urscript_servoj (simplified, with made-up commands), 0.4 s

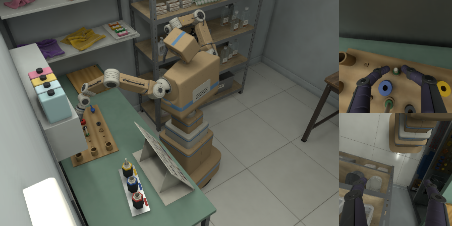R joints 145 18 -97 108 -84 48 90, 314 -146 238, 0 0 -100, 0 100 0, 126, tips 0 -74 146, 0 74 147. L joints -31 134 -18 82 -41 7 -75, 342 762 89, 6 58 -81, 100 -10 0, 25, tips 0 21 146, 0 -21 147. Torso joints 348. Base. Camera -976 1237 1400, 50 -53 -68, -73 -68 -1
right: servoj([2.5222, 0.3188, -1.6867, 1.8936, -1.4578, 0.8329, 1.5749])
right: rq_move(0)
right: set_thumb([0.000, -0.074, 0.146])
right: set_index([0.000, 0.074, 0.147])
left: servoj([-0.5383, 2.3435, -0.3215, 1.4399, -0.7114, 0.1169, -1.3135])
left: rq_move(205)
left: set_thumb([0.000, 0.021, 0.146])
left: set_index([0.000, -0.021, 0.147])
set_torso([0.348])
set_base([0.000, 0.000, 0.0000])

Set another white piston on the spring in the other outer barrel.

right: servoj([2.5223, 0.3198, -1.6865, 1.8947, -1.4578, 0.8330, 1.5752])
left: servoj([-0.5914, 2.3217, -0.2988, 1.4370, -0.6910, 0.0817, -1.2941])
left: rq_move(239)
left: set_thumb([0.000, 0.010, 0.146])
left: set_index([0.000, -0.012, 0.147])
set_base([0.000, 0.000, 0.0001])
